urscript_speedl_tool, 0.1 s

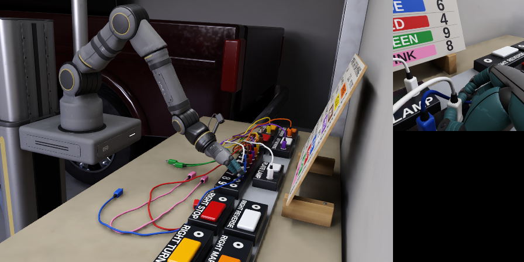R 147 385 886, 72 69 10, 18 -5 -98, 4, tips 19 26 90, 16 48 91, 6 38 52. Base. Camera 432, 2 29 96, 100 -6 0

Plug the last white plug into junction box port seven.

speedl(in_tool([0.033, 0.003, -0.039, 0.00, 0.00, 0.00]), a=5)
rq_move(255)
set_thumb([0.002, -0.028, 0.022])
set_index([-0.008, 0.030, 0.031])
set_middle([0.000, 0.000, 0.000])
set_base([0.000, 0.000, 0.00])
